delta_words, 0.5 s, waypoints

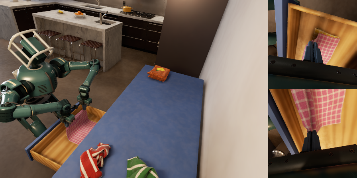R -404 932 800, -10 99 5, 92 11 -36, 2. L -326 934 994, -10 99 5, 93 11 -36, 2. Base. Camera 1761, 6 57 82, 100 -10 0

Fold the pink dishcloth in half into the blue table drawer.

R left 1 down 7 near 1 tipleft 1 close 2 L down 7 tipleft 1 close 2 B500500500
